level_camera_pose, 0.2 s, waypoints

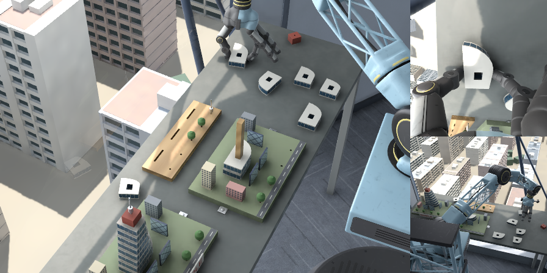R 115 1440 1776, -2 98 -19, 97 -3 -23, 54, tips 0 -41 176, 30 125 157, 0 37 179, -30 125 157. Base. Camera 1466, 0 72 69, 100 0 0
R529860694498598481597497477054t500500500i500500500m500500500r500500500 B500500500

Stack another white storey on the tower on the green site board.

R529860694499598481597497477037t500507498i500493506m500489497r500493506
